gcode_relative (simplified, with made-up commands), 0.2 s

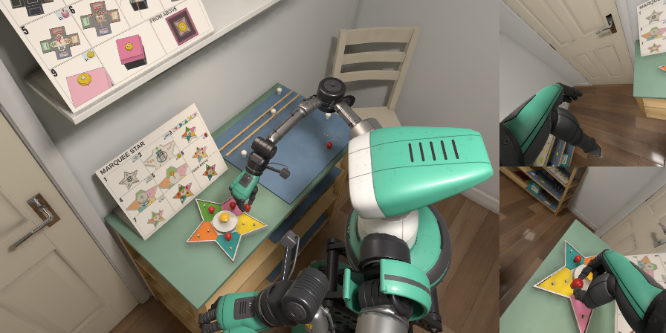R 467 -84 105, -1 0 -100, 51 86 -1, 9, tips 15 29 124, 16 61 125, 6 45 62, -10 42 56, -22 42 51. L 382 371 427, 0 0 -100, -99 -16 0, 96, tips 15 12 123, 21 -106 124, 4 -106 125, -13 -107 122, -28 -104 102. Base. Camera 317 569 1158, 13 -61 -78, -98 -20 0

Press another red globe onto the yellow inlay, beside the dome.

T1 G91 G1 X5.9 Y15.3 Z-9.9 A0.0 B0.0 C0.0 S0.0
